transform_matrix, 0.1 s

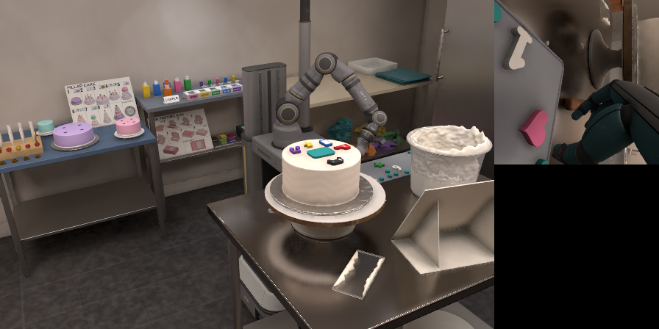R 352 130 61, -36 -41 -84, 75 -66 0, 23, tips 12 15 104, 13 64 105, 5 37 62. Base. Camera 1787 -978 895, -83 37 -42, 43 90 -4
matrix: 0.556 0.749 -0.361 0.352 0.625 -0.663 -0.413 0.130 -0.548 0.004 -0.836 0.061; gripper: 0.023; thumb: 0.012 0.015 0.104; index: 0.013 0.064 0.105; middle: 0.005 0.037 0.062
base: 0.000 0.000 0.000

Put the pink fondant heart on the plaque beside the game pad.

matrix: 0.555 0.749 -0.361 0.352 0.625 -0.662 -0.413 0.130 -0.548 0.003 -0.836 0.052; gripper: 0.028; thumb: 0.012 0.010 0.104; index: 0.013 0.069 0.105
